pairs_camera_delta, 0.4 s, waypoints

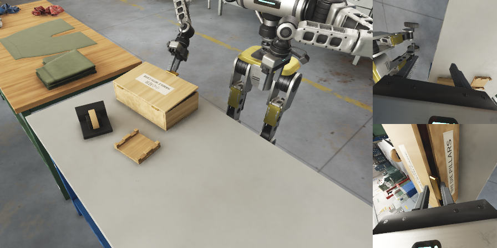R -69 -255 1285, -34 94 -7, 45 23 86, 28. L 303 -153 993, -5 71 71, -75 44 -49, 79. Base. Camera 780, 0 -76 -66

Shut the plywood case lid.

R: position x=+0 y=+4 z=+4 rotation rx=-0.6 ry=+0.0 rz=+0.0 grip=-1 | L: position x=+0 y=+0 z=+0 | base forward=+0 left=+0 turn_left=+0.0
